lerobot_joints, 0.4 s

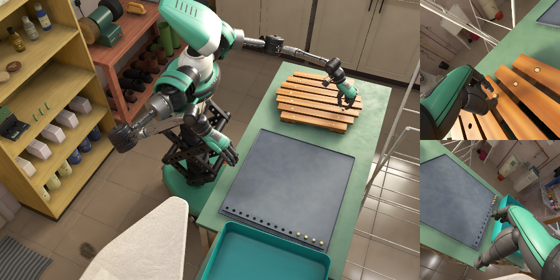R joints 106 110 -67 130 -85 83 -158, 346 -398 271, 0 0 -100, 100 0 0, 96, tips 15 -12 123, 21 106 124, 4 106 125, -12 107 122, -28 104 102. L joints 72 35 -56 61 58 -60 8, 700 250 59, 1 -1 -100, -98 20 -1, 5, tips 15 -33 124, 16 -62 126, 7 -44 70, -10 -40 63, -22 -39 57. Torso joints 261. Base. Camera 757 -1194 1449, -32 55 -77, 90 43 -6
{"right_j1.pos": 106.2, "right_j2.pos": 109.7, "right_j3.pos": -66.9, "right_j4.pos": 129.8, "right_j5.pos": -84.8, "right_j6.pos": 82.5, "right_j7.pos": -158.4, "right_grip.pos": 100, "right_thumb_x.pos": 15.0, "right_thumb_y.pos": -12.2, "right_thumb_z.pos": 123.0, "right_index_x.pos": 21.1, "right_index_y.pos": 105.7, "right_index_z.pos": 124.2, "right_middle_x.pos": 4.0, "right_middle_y.pos": 106.3, "right_middle_z.pos": 125.3, "right_ring_x.pos": -12.5, "right_ring_y.pos": 106.7, "right_ring_z.pos": 121.6, "right_little_x.pos": -28.1, "right_little_y.pos": 104.4, "right_little_z.pos": 102.2, "left_j1.pos": 72.4, "left_j2.pos": 34.7, "left_j3.pos": -55.5, "left_j4.pos": 61.0, "left_j5.pos": 58.5, "left_j6.pos": -59.9, "left_j7.pos": 8.5, "left_grip.pos": 6, "left_thumb_x.pos": 14.9, "left_thumb_y.pos": -32.5, "left_thumb_z.pos": 124.1, "left_index_x.pos": 16.0, "left_index_y.pos": -61.7, "left_index_z.pos": 125.7, "left_middle_x.pos": 6.5, "left_middle_y.pos": -44.0, "left_middle_z.pos": 70.1, "left_ring_x.pos": -9.6, "left_ring_y.pos": -40.1, "left_ring_z.pos": 62.7, "left_little_x.pos": -21.6, "left_little_y.pos": -39.2, "left_little_z.pos": 56.7, "t1.pos": 261.3, "forward.pos": 0.0, "left.pos": 0.0, "turn_left.pos": 0.0}

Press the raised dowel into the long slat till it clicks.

{"right_j1.pos": 106.2, "right_j2.pos": 109.7, "right_j3.pos": -66.9, "right_j4.pos": 129.8, "right_j5.pos": -84.8, "right_j6.pos": 82.6, "right_j7.pos": -158.4, "right_grip.pos": 100, "right_thumb_x.pos": 14.9, "right_thumb_y.pos": -12.0, "right_thumb_z.pos": 123.1, "right_index_x.pos": 21.1, "right_index_y.pos": 105.6, "right_index_z.pos": 124.3, "right_middle_x.pos": 3.9, "right_middle_y.pos": 106.3, "right_middle_z.pos": 125.3, "right_ring_x.pos": -12.6, "right_ring_y.pos": 106.7, "right_ring_z.pos": 121.6, "right_little_x.pos": -28.2, "right_little_y.pos": 104.3, "right_little_z.pos": 102.2, "left_j1.pos": 75.3, "left_j2.pos": 33.8, "left_j3.pos": -55.7, "left_j4.pos": 59.5, "left_j5.pos": 60.3, "left_j6.pos": -67.4, "left_j7.pos": 7.1, "left_grip.pos": 26, "left_thumb_x.pos": 14.9, "left_thumb_y.pos": -19.5, "left_thumb_z.pos": 124.1, "left_index_x.pos": 15.0, "left_index_y.pos": -74.7, "left_index_z.pos": 125.7, "left_middle_x.pos": 6.6, "left_middle_y.pos": -43.9, "left_middle_z.pos": 73.6, "left_ring_x.pos": -9.6, "left_ring_y.pos": -40.0, "left_ring_z.pos": 65.7, "left_little_x.pos": -21.6, "left_little_y.pos": -39.2, "left_little_z.pos": 58.7, "t1.pos": 261.4, "forward.pos": 0.0, "left.pos": 0.1, "turn_left.pos": 0.0}
